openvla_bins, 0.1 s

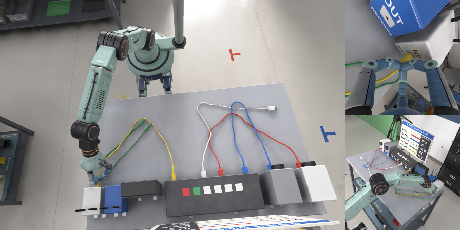R -316 276 892, 1 87 49, -87 25 -43, 1, tips 0 -11 133, 4 2 130, -8 6 133. Base. Camera 948, -7 -39 -92

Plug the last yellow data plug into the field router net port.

128 127 129 128 128 128 0 128 128 128 128 128 128 128 128 128 128 128 128
